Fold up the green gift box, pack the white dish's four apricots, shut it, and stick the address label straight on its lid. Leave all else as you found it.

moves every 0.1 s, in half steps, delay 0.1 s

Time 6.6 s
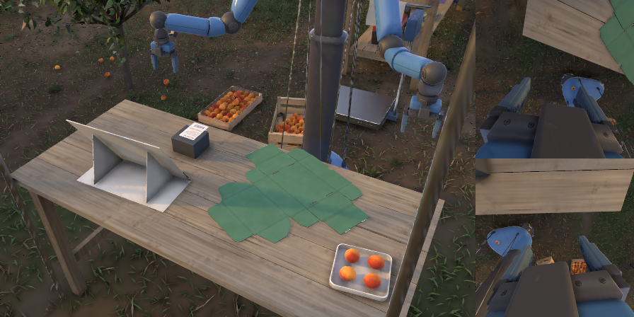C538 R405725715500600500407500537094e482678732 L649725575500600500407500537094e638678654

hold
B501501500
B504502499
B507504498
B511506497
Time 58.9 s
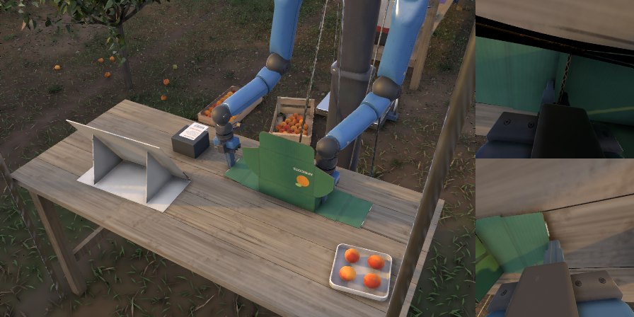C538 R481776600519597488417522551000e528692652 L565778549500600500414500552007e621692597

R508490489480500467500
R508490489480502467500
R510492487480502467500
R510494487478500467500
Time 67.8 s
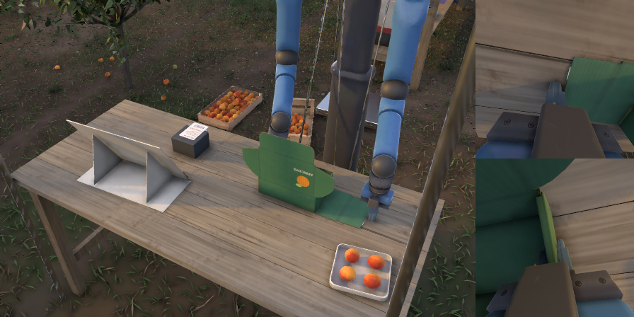C538 R517776576479592467415500552013e540692668 L604778523500600500415500552000e627692594

L482506510
L485504508
L489504505
hold
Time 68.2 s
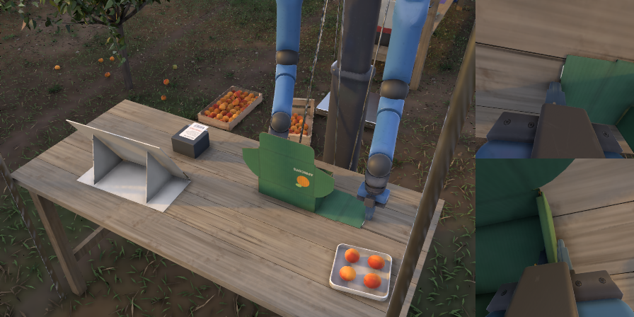C538 R517776576479592467415500552013e540692668 L602779525500600499415501552000e627692595

L491498505509500511500
L491492505515500522500
L489488505520500531500
L489486505522500533500
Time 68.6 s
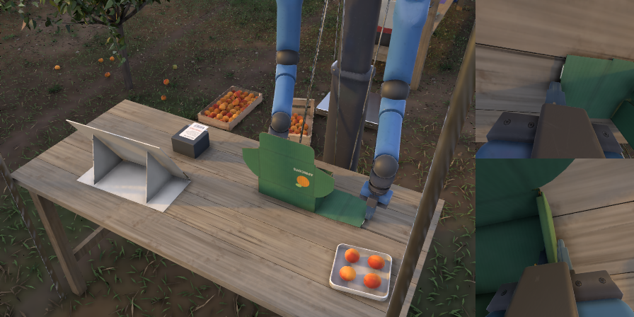C538 R516776576479592467415500552013e540692668 L602777525490599506415489552000e628692594

L489488505522500533500
L489490507522500533500
L487490506522500533500
L487492508522500533500
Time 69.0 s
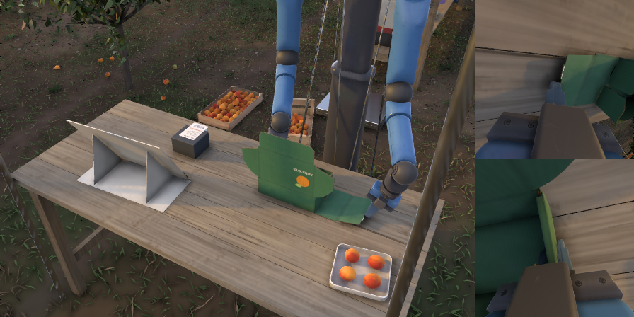C538 R516776576479592467415500552013e540692668 L601774525467592520421461548000e629691588

L487494508522500533500
L486494510522500533500
L486496510522500531500
L484500512522500529540
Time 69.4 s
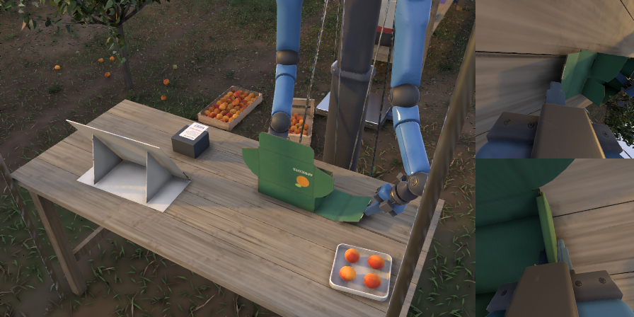C538 R516776576479592467415500552013e540692668 L599772526446578532434437541000e631689579

L480504515515500520540
L475506517509500511540
R496514497496502501500 L479482507501498504540
L483460506496496499540
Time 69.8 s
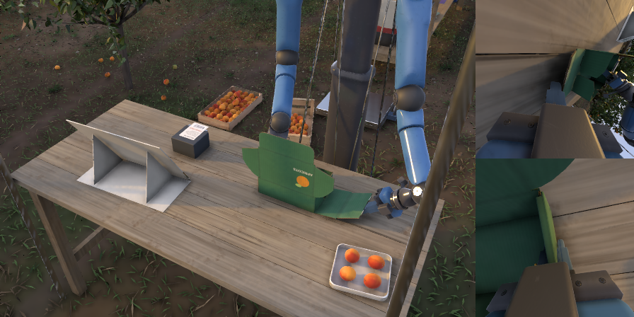C538 R516776576480592467415500552013e540692668 L596772528436566539443425535004e632686570

L481454509488492496540
L476456511481488493530
L472458514477484491500
L466460515475484490500
